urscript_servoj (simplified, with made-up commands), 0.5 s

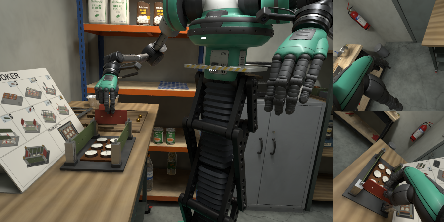R joints -23 45 2 120 60 -51 -28, 357 -251 981, 7 6 -100, 76 65 9, 0, tips 15 43 124, 24 53 125, 6 53 125, -10 43 56, -22 41 51. L joints -13 48 15 130 42 -79 20, 392 337 1113, 0 1 -100, -100 1 0, 96, tips 15 12 123, 21 -106 124, 4 -106 125, -13 -107 122, -28 -104 102. Torso joints 462. Base. Camera 852 445 1191, -74 -63 -24, -66 75 3
right: servoj([-0.4009, 0.7934, 0.0387, 2.0862, 1.0528, -0.8934, -0.4881])
right: rq_move(255)
right: set_thumb([0.015, 0.043, 0.124])
right: set_index([0.024, 0.053, 0.125])
right: set_middle([0.006, 0.053, 0.125])
right: set_ring([-0.010, 0.043, 0.056])
right: set_little([-0.022, 0.041, 0.051])
left: servoj([-0.2341, 0.8330, 0.2660, 2.2704, 0.7337, -1.3742, 0.3439])
left: rq_move(0)
left: set_thumb([0.015, 0.012, 0.123])
left: set_index([0.021, -0.106, 0.124])
left: set_middle([0.004, -0.106, 0.125])
left: set_ring([-0.013, -0.107, 0.122])
left: set_little([-0.028, -0.104, 0.102])
set_torso([0.462])
set_base([0.000, 0.000, 0.0000])

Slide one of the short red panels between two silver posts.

right: servoj([-0.3869, 0.7650, -0.0165, 2.0079, 1.0457, -0.8356, -0.5482])
right: set_thumb([0.023, 0.087, 0.094])
right: set_index([0.018, 0.031, 0.112])
right: set_middle([0.004, 0.030, 0.110])
right: set_little([-0.021, 0.041, 0.051])
set_base([0.000, 0.000, 0.0002])
